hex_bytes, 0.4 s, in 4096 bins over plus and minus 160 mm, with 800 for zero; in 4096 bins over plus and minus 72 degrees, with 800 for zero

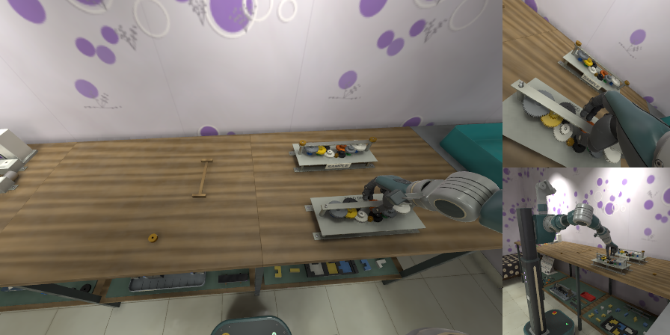R 362 490 297, -4 100 0, -6 0 100, 27, tips 15 26 125, 24 68 126, 6 69 126, -10 41 61, -22 41 55. Base. Camera 589, 0 74 67, 100 0 0

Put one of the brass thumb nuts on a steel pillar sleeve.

9537EE6877FF8027E5B5F8008008008008008008008008008007E48247FB80280E800800800
